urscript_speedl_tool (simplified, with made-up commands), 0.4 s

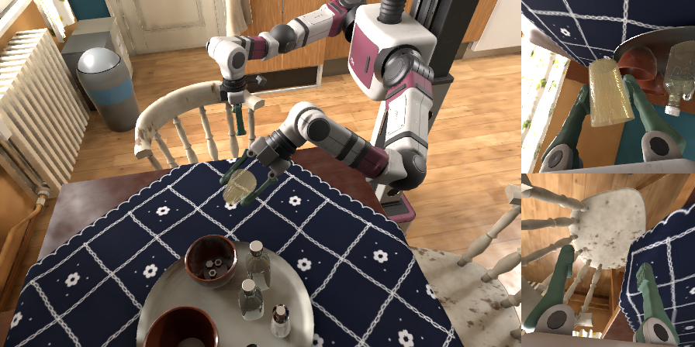R -93 624 803, 0 100 0, 17 0 -99, 100. L -73 540 452, -72 58 -39, 68 46 -57, 48. Camera 689, -3 74 68, 100 4 0

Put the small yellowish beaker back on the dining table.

right: speedl(in_tool([0.000, 0.000, 0.000, 0.00, 0.00, 0.00]), a=5)
right: rq_move(0)
left: speedl(in_tool([0.117, 0.042, -0.100, -0.08, 0.20, 0.67]), a=5)
left: rq_move(140)
